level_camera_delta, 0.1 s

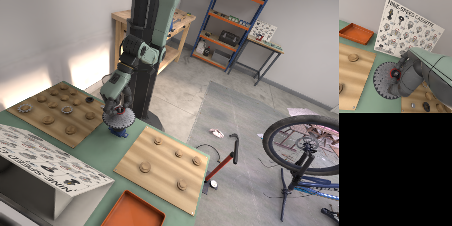R -81 496 473, 19 98 -5, -61 8 -79, 19, tips 22 29 129, 23 82 131, 8 53 81, -13 49 72. Base. Camera 637, 18 68 71, 97 -26 0

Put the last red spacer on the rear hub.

R500501500496500504485t500503499i501496499m500500500r500500500 B500500500
